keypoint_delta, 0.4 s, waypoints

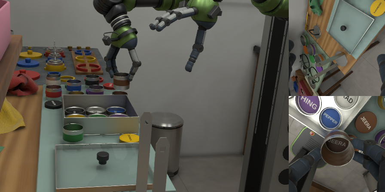R -48 323 1245, 0 100 0, -81 0 58, 44, tips 0 -31 145, 12 30 147, -12 31 146. L 84 171 958, -58 72 -39, 60 69 40, 126, tips 0 75 145, 12 -74 147, -12 -74 147. Base. Camera 457, 2 30 95, 100 -7 0

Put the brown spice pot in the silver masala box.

R502500500487499509511499492t500511498i500491498m500492498 L502500500499499500499499501 B552591533
